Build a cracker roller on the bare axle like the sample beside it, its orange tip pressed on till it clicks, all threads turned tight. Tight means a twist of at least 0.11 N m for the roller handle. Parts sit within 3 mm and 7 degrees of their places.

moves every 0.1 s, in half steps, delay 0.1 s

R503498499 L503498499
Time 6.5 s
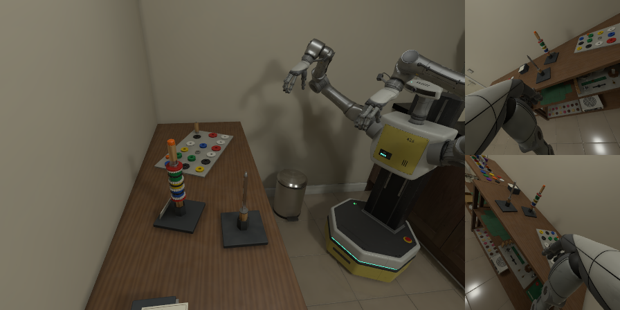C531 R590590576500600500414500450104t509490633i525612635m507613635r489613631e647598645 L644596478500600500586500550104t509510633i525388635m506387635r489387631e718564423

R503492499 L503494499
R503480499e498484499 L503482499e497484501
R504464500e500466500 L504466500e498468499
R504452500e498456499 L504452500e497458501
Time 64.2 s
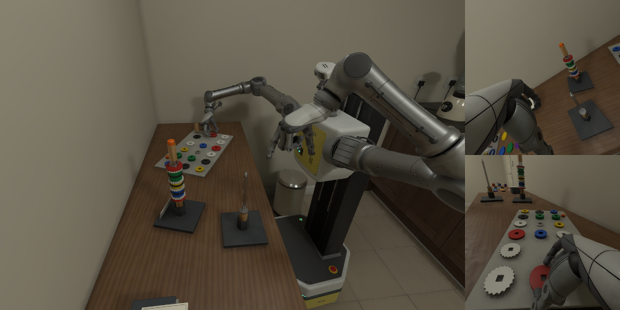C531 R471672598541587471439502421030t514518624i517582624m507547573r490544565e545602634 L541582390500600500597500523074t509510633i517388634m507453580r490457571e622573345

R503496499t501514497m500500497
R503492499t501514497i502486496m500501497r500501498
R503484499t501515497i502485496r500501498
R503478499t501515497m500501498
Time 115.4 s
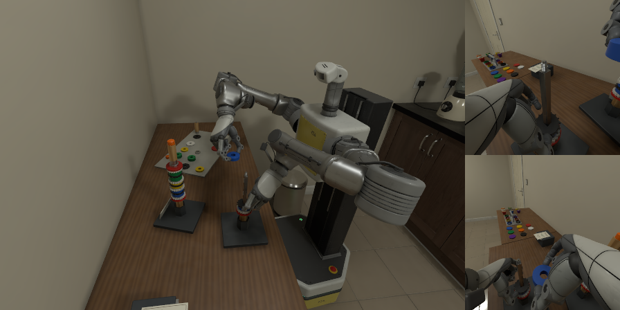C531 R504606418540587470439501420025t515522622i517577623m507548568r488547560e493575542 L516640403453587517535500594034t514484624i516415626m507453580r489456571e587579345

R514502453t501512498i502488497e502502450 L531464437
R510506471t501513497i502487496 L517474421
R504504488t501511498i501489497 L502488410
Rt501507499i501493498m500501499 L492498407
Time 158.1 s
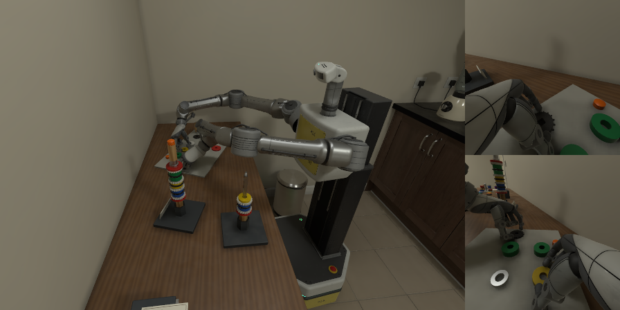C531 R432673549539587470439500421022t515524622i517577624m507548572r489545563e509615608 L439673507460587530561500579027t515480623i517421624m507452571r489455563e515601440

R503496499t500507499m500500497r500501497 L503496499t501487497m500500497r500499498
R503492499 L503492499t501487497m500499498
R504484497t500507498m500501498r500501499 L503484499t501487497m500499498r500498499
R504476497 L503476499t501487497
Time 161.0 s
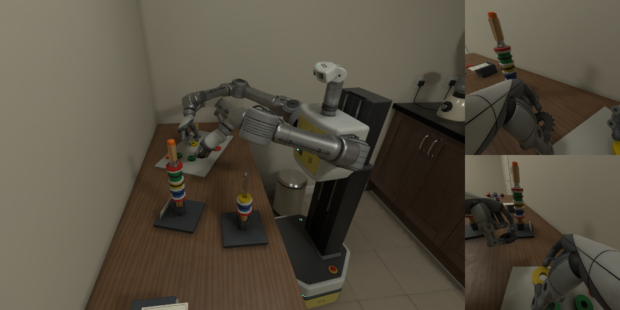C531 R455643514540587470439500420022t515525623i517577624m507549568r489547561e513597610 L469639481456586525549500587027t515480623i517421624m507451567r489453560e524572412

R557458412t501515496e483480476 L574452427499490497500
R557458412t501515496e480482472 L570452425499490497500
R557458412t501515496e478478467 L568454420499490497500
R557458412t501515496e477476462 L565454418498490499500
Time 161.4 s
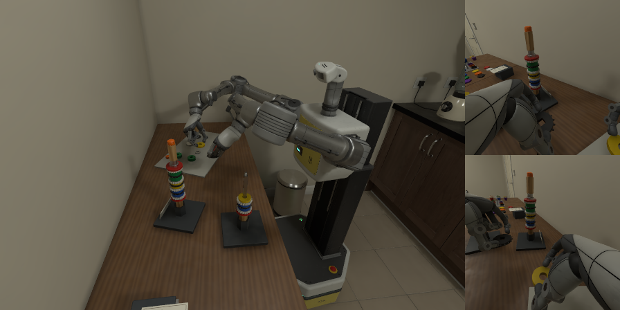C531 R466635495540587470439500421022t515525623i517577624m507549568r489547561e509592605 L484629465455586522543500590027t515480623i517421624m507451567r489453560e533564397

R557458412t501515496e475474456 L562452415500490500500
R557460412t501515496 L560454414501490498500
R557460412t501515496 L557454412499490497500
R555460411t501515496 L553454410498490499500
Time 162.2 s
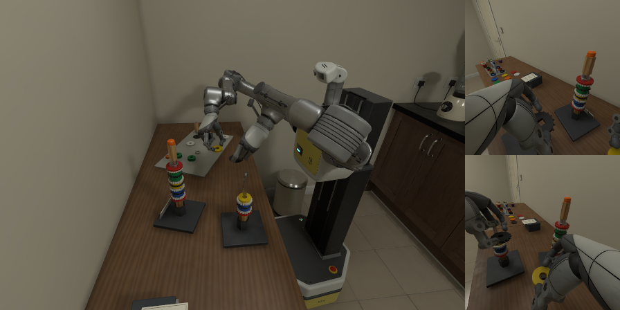C531 R489618457540587470439500420022t515525623i517577624m507549568r489547561e499579581 L506611427452587516530499595027t515480623i517421624m507451567r489453560e566557365

R550466426t500509498i501491497m500500499r500500499e483478434 L553462406498490499500
R539474443t500507498i501492497e489482446 L554472413498490499500
R527482460t500507498 L551484425500492500500
R515490478t500507498 L542496442498494499500
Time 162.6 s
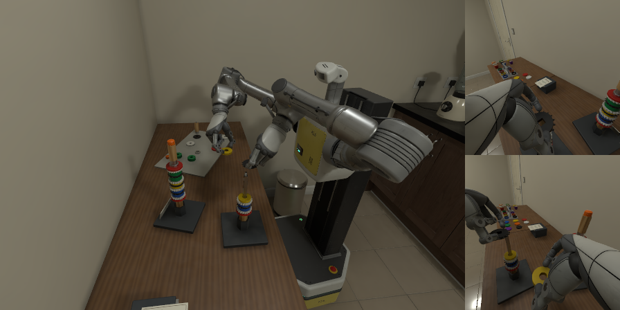C531 R497613444540587470439501421022t515524623i517577624m507549567r489547560e497575569 L517605408451586513524500597027t515480623i517421624m507451567r489453560e588561353

R507494495t500507499i501493498 L529506463
Rt500508499 L518508482
R500498504t500508498
Rt500508498
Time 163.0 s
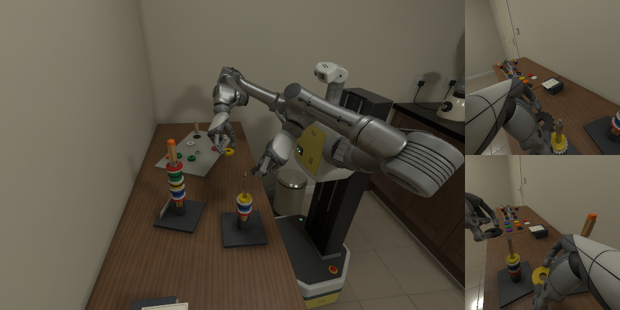C531 R498612443540587470439500421022t515524623i517577624m507549567r489547560e497574568 L521606403452587511523500597027t515480623i517421624m507451567r489453560e595564349

Rt500507498
Rt500507498
Rt500507498
Rt500507498
R501500507t500507498 L502498505
Rt500507498
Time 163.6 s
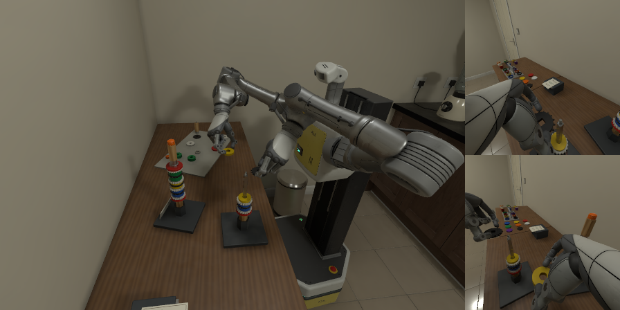C531 R498612443540587470439500421022t515524623i517577624m507549567r489547560e497574569 L521606403452587511523500597027t515480623i517421624m507451567r489453560e595563350

Rt500507499 L502498505
R501498503t499507499
Rt499507499
Rt499507498
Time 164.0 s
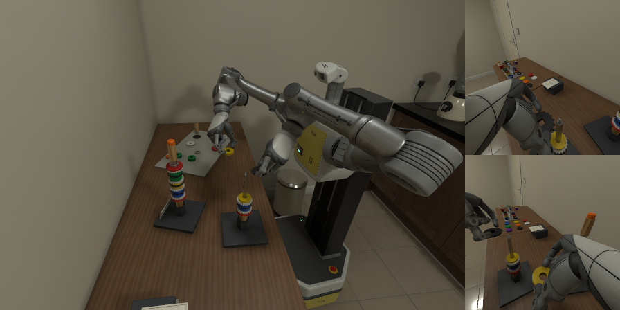C531 R498612444540587470439500421022t515524623i517577624m507549567r489547560e497575569 L521606403452587511523500597027t515480623i517421624m507451567r489453560e594563350

Rt499507498 L491498505
Rt499507498 L476498508500498500500
Rt499507498 L462498510
Rt499507498 L456500512
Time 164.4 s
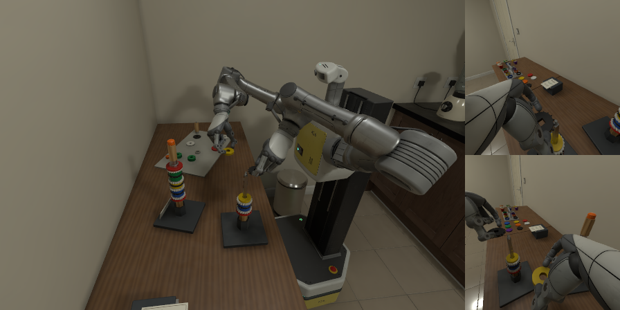C531 R498613444540587470439500421022t515524623i517577624m507549567r489547560e497575569 L515606404452587511522500598027t515480623i517421624m507451567r489453560e590563351

Rt499507498 L465500512e467492513
Rt499507498 L482500509
Rt499507499 L496500504499498502500
Rt499507499 L501506503
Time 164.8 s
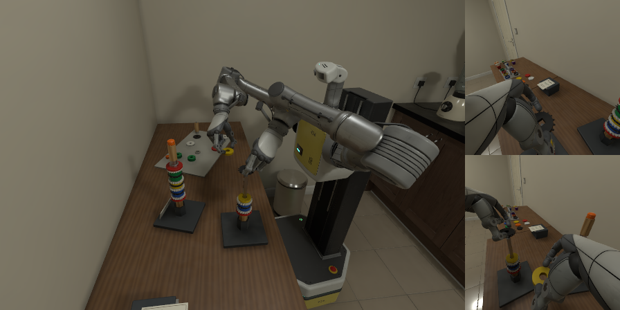C531 R498612444540587470439500420022t515524623i517577624m507549567r489547560e497574569 L511607405451587510521500598027t515480623i517421624m507451567r489453560e585561353

Rt499507499 L502510501
Rt499507498 L502516501
Rt499507498 L501518503
Rt499507498 L501518503
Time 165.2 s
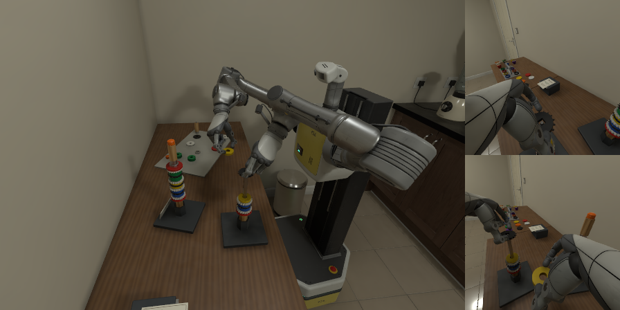C531 R498613444540587470439500421022t515524623i517577624m507549567r489547560e497574569 L511610405451587510521500598027t515480623i517421624m507451567r489453560e584562353

Rt499507498 L501522503
Rt499507498 L504530502
Rt499507498 L504548502
Rt499507498 L502568501
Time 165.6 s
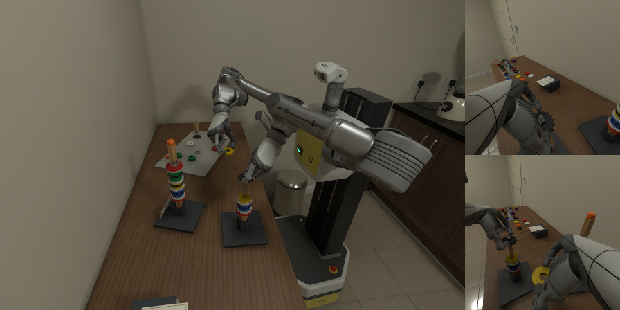C531 R498612444540587470439500421022t515524623i517577624m507549567r489547560e497574569 L511617405451587510521501598027t515480623i517421624m507451567r489453560e582565352

Rt499507498 L502576501
Rt499507499 L501568503e474520498
Rt499507499 L503548504
Rt499507498 L503528504
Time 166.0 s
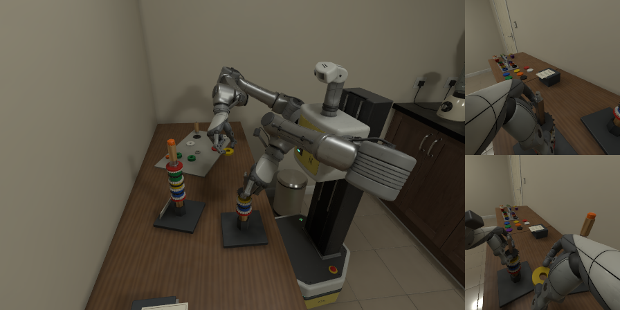C531 R498613444540587470439500421022t515524623i517577624m507549567r489547560e497574569 L511632405451587510521500598027t515480623i517421624m507451567r489453560e577569352

Rt499507498 L504512502t501494499i501507498
Rt499507498 L502504501t500501500i500500501
Rt499507498 Li500499500
Rt499507498 Lt500501500
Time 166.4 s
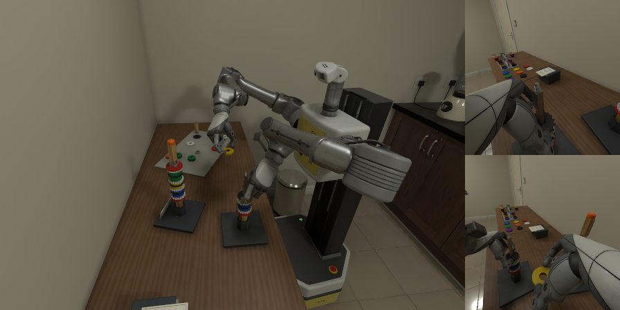C531 R498612444540587470439500421022t515524622i517577624m507549567r489547560e497574569 L511634405451587510521500598028t515480623i517420624m507451567r489453560e576570352

Rt499507498 Lt500502500i500498500
Rt499507499 Lt500502501i500497500
Rt499507499 Lt499504503i499496501
Rt499507498 Lt499502502i499496502m500501504r500501503
Rt499507498 Lt500501500m500501506r500503507
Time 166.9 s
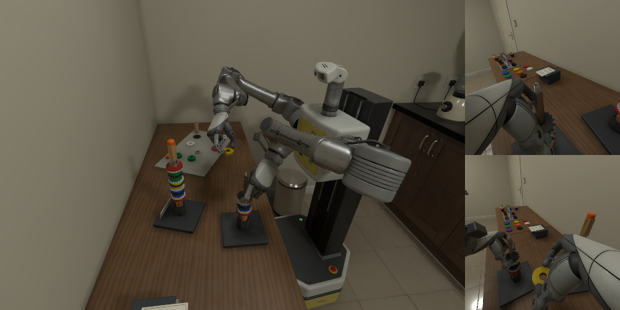C531 R498612444540587470439500421022t515524623i517577624m507549567r489547560e497574569 L511634405451587510521500598034t514484625i516416625m507452568r489453561e576570352

Rt499507498 Lm500500506r500503507
R504492491t499507498 Lm500500507r500502507
R509484473t499507498 Lm500500506
R516476450t499507498 Li500501499m500501505r500500503
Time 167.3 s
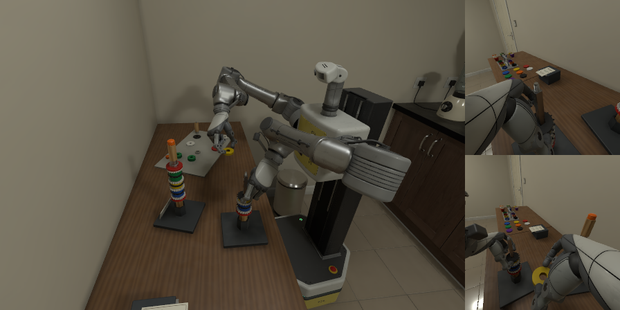C531 R499611440540587470439500420022t515524622i517577624m507549567r489547560e496574566 L511634406451587510521501598034t514483624i516415626m507453578r489457570e576570352

R519470429t499507499
R523470418t499507499e497480416 L512496499
R522474415t499508498i501492497e500480413 L527490495
R521484421t499510498i502490497e502486419 L543480485
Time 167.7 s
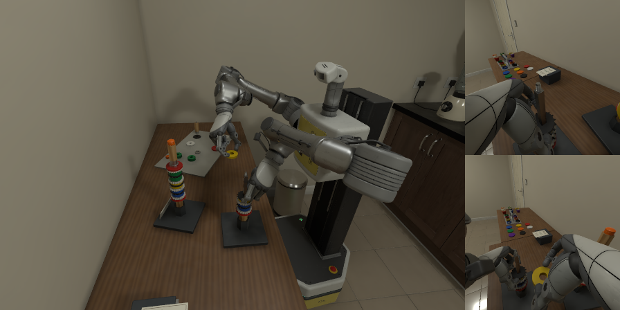C531 R503605422540587470440501420022t515524623i517577624m507549567r489547560e496569549 L514633404451587510521501598033t514483624i516416625m507453580r489456571e578570351

R521492430t499511497i502489496 L555470469
R518500446t499513497i502488496 L554462449
R511504463t499511497i501489496 L543452430
R505504480t499510498i501490497 L529448418
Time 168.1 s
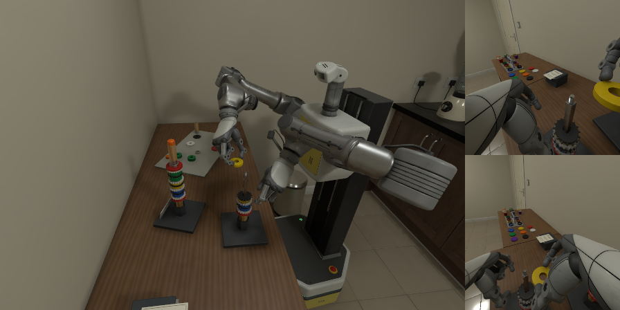C531 R506606411540587470440501420022t515524623i517577624m507549567r489547560e496569537 L524624392451587510521500598033t514483624i516416625m507453580r489456571e601571345

Rt499507498i501493497 L518448413
Rt499507498 L510450416500500500500
Rt499508498i501493498 L504456424
Rt499508498 L501466440
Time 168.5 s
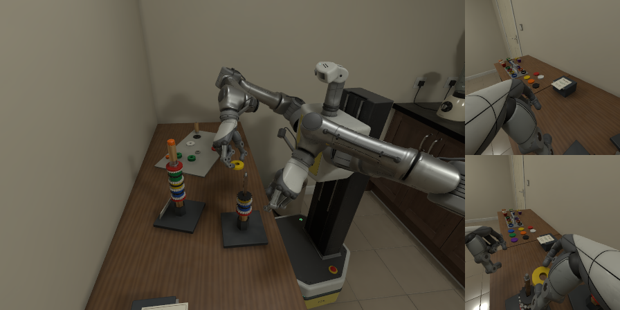C531 R506606411540587470439500421022t515524623i517577623m507549567r489547560e496569536 L526616376452587511521500598033t514483624i516416625m507453580r489456571e624576344

Rt499508498 L500476460
Rt499507498 L502486479
Rt499507498
Rt499507499
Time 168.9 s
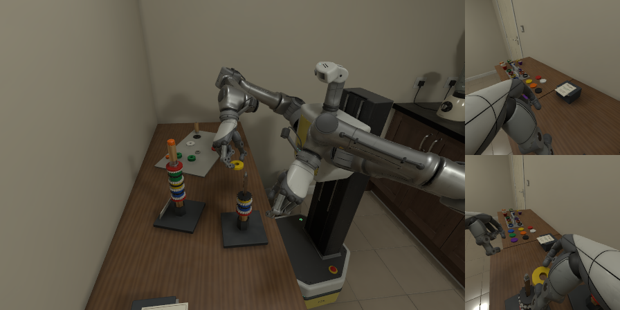C531 R505606411540587470439500421022t515524623i517577624m507549567r489547560e496569536 L526613370452587511521500598033t514483624i516416625m507453580r489456571e629578344

Rt499507499
Rt499507499
R511498496t499508498
R522498486t499508498
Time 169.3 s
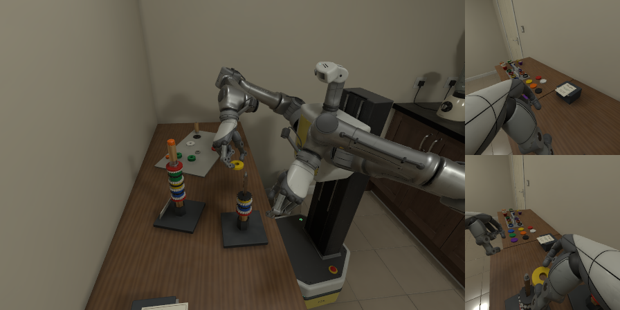C531 R506606410540587470439500420022t515524623i517577624m507549567r489547560e496569536 L526613370452587510521500598033t514483624i516416625m507453580r489456571e629578344

R530500479t499508498
R534500477t499508498
R529500481t499507498
R518500491t499507498
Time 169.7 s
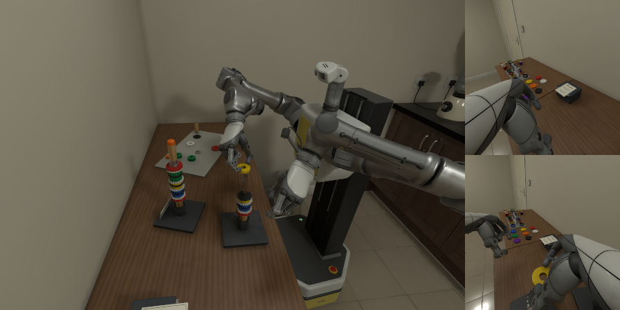C531 R512606405540587470439500420022t515524623i517577624m507549567r489547560e498568531 L526613370451587510521500598033t514483624i516416625m507453580r489456571e629578344

R510502498t499507498
R504504502t499507498
R501510503t499508498
R501516503t499508498e499506497
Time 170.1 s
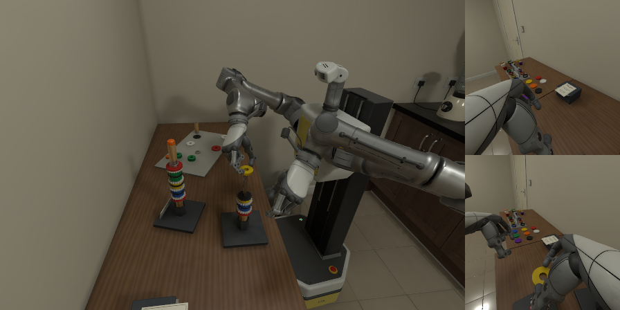C531 R513608405540587470439500420022t515524623i517577624m507549567r489547560e497568530 L526613370451587510521500598033t514483624i516416625m507453580r489456571e628578344

R503518504t499507498
R503516504t499507498
R501520503t499507498
R501530503t499507499
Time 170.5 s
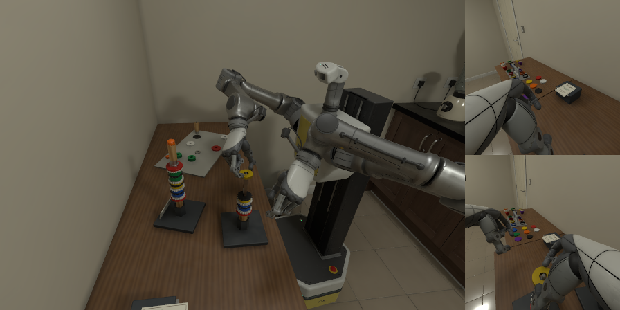C531 R513613405540587470439500420022t515524622i517577624m507549567r489547560e497570530 L526613370451587510521500598033t514483624i516416625m507453580r489456571e629578344

R501544503t499507499
R503562504t499508498
R503568504t499508498
R503562504t499508498e487538494
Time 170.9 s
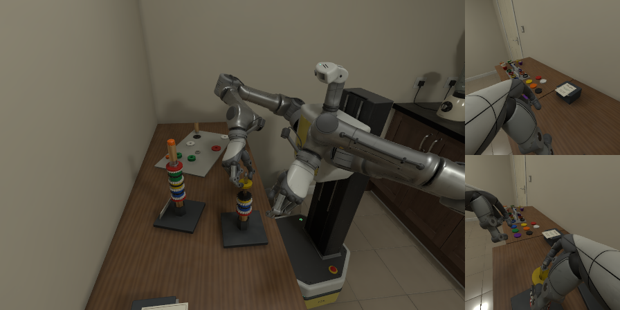C531 R513626405540587470439500420022t515524623i517577624m507549567r489547560e494578529 L526613370452587510521500598033t514483624i516416625m507453580r489456571e629578344

R503546504t499507498
R501526503t499507499
R501512503t500503499i501497499
Rt500499500i500501500
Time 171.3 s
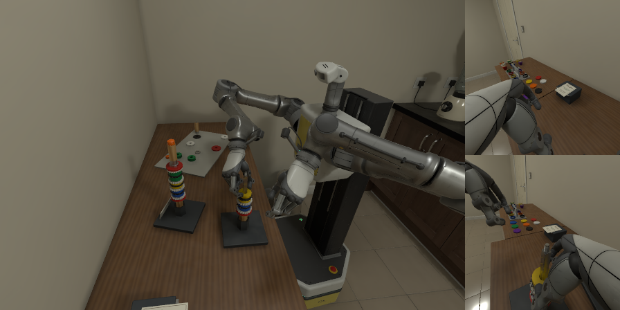C531 R513631405540587470439500420022t515524623i517577624m507549567r489547560e493582529 L526613370451587510521500598033t514483624i516416625m507453580r489456571e629578344

hold
R502498501
Rt499497500i499503500m500499504r500499503
Rt499496500i499504500m500498507r500497506
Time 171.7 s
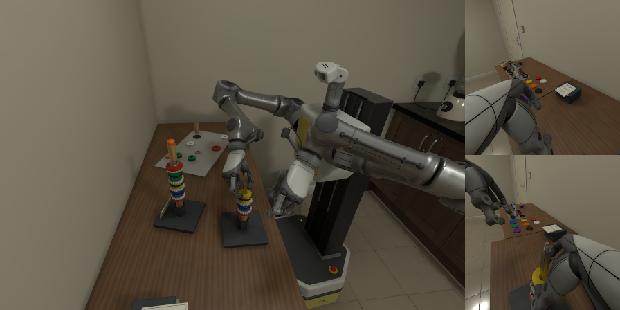C531 R513632405540587470439500420024t515523623i517578624m507548568r489547560e493582529 L526613370451587510521500598033t514483624i516416625m507453580r489456571e629578344

Rm500499509r500497507
Rm500500507r500498507
Rm500500505r500500505
Rm500500503r500500504
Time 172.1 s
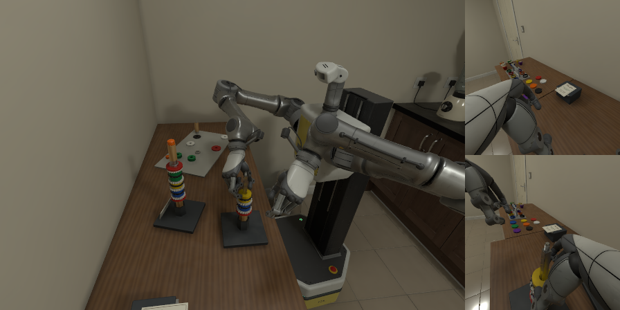C531 R513632405540587470439500420028t515520623i516581624m507547578r489543569e493582529 L526613370451587510521500598033t514483624i516416625m507453580r489456571e629578344

Rm500500502
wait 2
Ri500501500
R496496509t499497502i500504502
R482492518
R468490538
